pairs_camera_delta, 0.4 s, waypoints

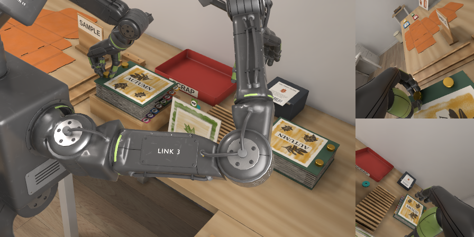R 163 -118 1026, -8 78 62, 60 -46 65, 96, tips 15 -12 123, 21 106 124, 4 106 125, -13 107 122, -28 104 102. L -212 -135 1314, -7 79 62, 87 34 -35, 13, tips 14 -33 124, 23 -62 125, 6 -60 125, -10 -43 56, -22 -42 51. Base. Camera 1632, 7 -78 -62

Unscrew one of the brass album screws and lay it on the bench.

R: position x=+0 y=+0 z=+0 | L: position x=+1 y=+0 z=+0 rotation rx=-0.4 ry=-0.2 rz=+0.2 grip=-13 thumb thumb_x=+4 thumb_y=-12 thumb_z=-4 index index_x=-1 index_y=+5 index_z=-2 middle middle_x=-1 middle_y=+5 middle_z=-2 ring ring_x=+0 ring_y=+0 ring_z=+0 little little_x=+0 little_y=+0 little_z=+1 | base forward=+0 left=+0 turn_left=+0.0
